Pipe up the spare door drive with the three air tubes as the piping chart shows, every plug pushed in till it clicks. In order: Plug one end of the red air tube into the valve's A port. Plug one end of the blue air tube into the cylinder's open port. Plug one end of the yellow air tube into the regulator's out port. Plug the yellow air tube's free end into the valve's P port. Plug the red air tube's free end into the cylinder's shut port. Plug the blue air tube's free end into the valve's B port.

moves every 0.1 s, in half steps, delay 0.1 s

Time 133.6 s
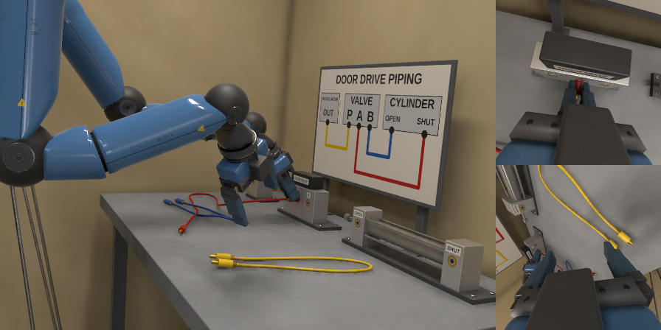C507 R510548498528579554448560439094e421523440 L536562600554580526543500410013e430507557

R538500438
R549500423 L499498498
R554502417 L495490496
R556502416 L485482494
R553502418 L467470493500496500500
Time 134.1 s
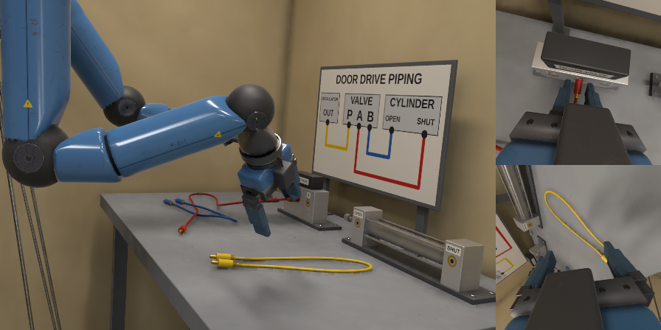C507 R522549479528579555448560439094e431523442 L535561600554580526543500410029e428509557

R546500426 L451462495500486500500
R536500442 L432472507500466500500
R524498459 L418488521500450500500
R512500480 L412498530500442500500
L412502533501438502500
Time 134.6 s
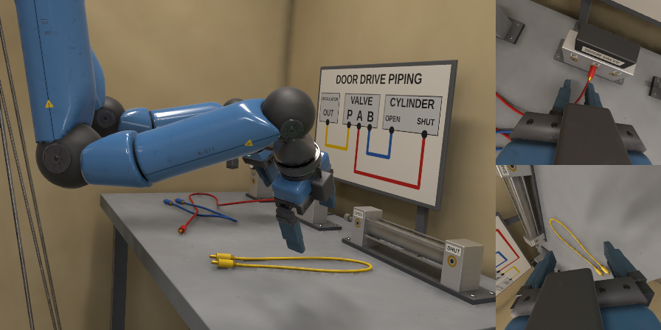C507 R533549462528579555448560439094e440523440 L516554602543580542571500430029e416516551

L412502533501438502500
R498498501 L411502532500438500500
L409502530500438500500
L408502529501438502500
L407500527501438502500
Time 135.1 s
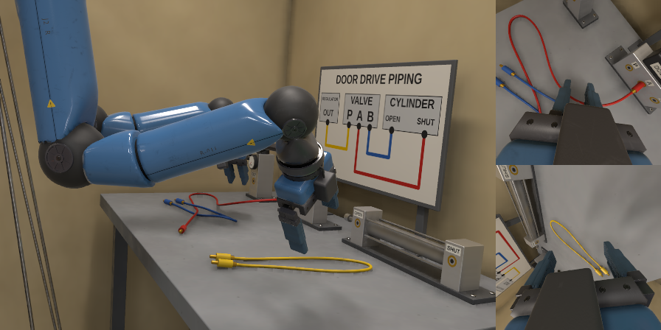C507 R533549463528579554448560439094e440523440 L491555610512580559598500480029e409519549

L408502526501438502500
L408502526501438502500
R500500500 L410504524501438502500
L412510523501440502500
L416516522501444502500
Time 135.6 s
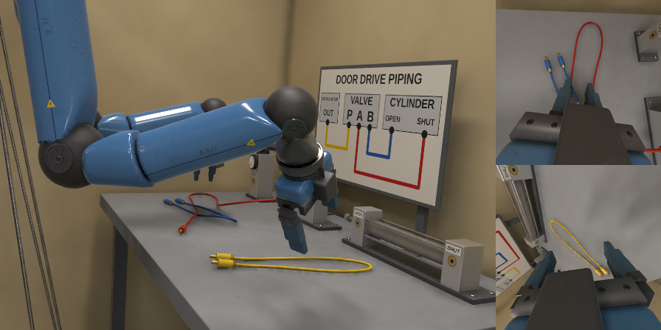C507 R533549463528579554448560439094e440523440 L468556616481580557595500532029e406519551

L424526523500450500500
L433532522500458500500
L450530517500468500500
L466524511500480500500
L484514505501490502500
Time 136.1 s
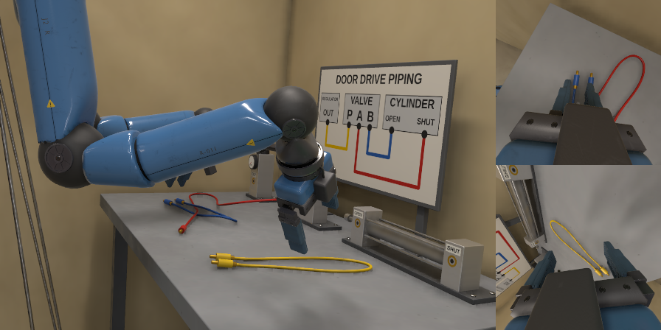C507 R533549463528579554448560439094e440523440 L449564621460580545574500567029e405519553

L496504501
L502498499500500500500
hold
hold
hold
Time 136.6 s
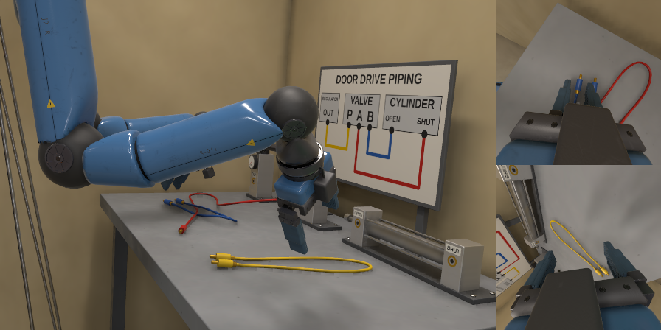C507 R533549462528579554448560439094e440523440 L449564621459579544573500568029e405519554

hold
R501498502
hold
R500500500
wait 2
B503500500
B510501500
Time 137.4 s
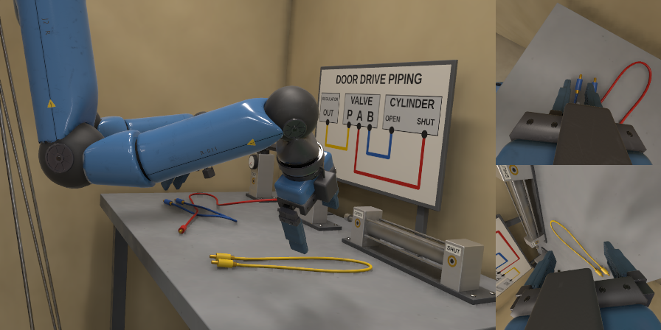C507 R533549463528579554448560439094e441523441 L449564621459579544573500568029e405519554

L501500502 B517501500
B522501500
B523501501
B519501501
B510501500
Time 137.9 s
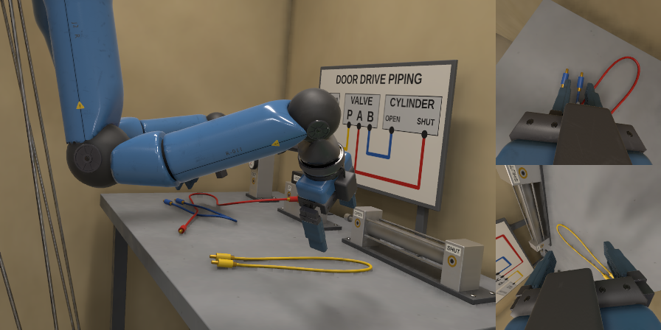C507 R545549469527580554448559439094e450523446 L460565628458579544573501568029e415519559

hold
hold
hold
hold
hold
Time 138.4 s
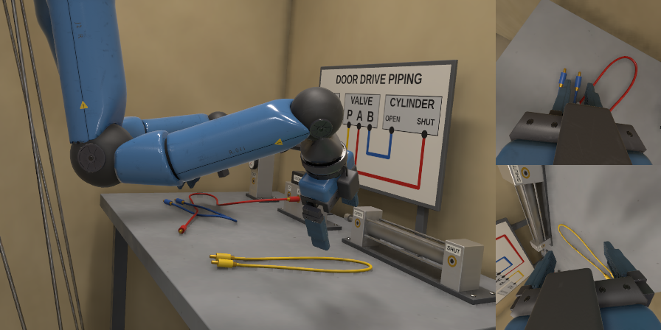C507 R543548468528579554448560439094e450523446 L458564627459580544573500568029e415519559

hold
hold
hold
hold
L492514503
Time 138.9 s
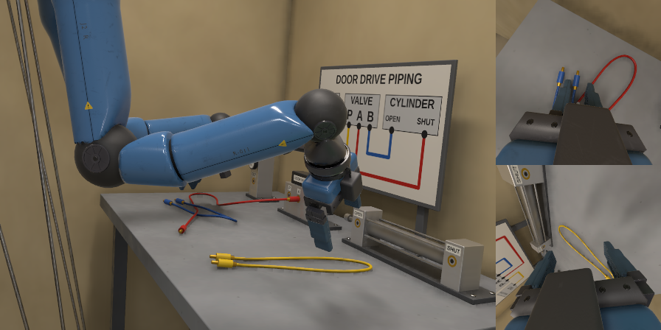C507 R543549469528579554448560439094e451523446 L459564627459579544573500568029e415519559

L490534510501502502500
L491540512
L491538512
L490530510
L491522505
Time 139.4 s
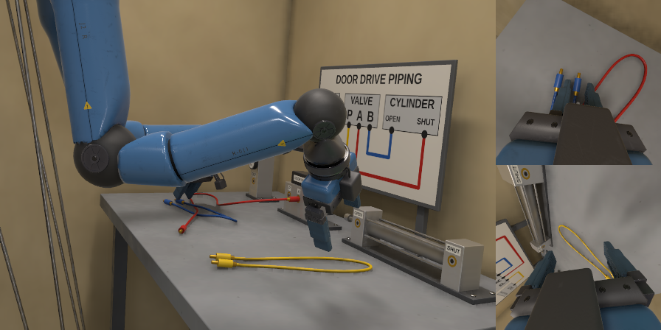C507 R544549469528579554448560439094e450523446 L456574630458579545574500568029e414519560

L494512502
hold
hold
L502498499500500500470
L500500500
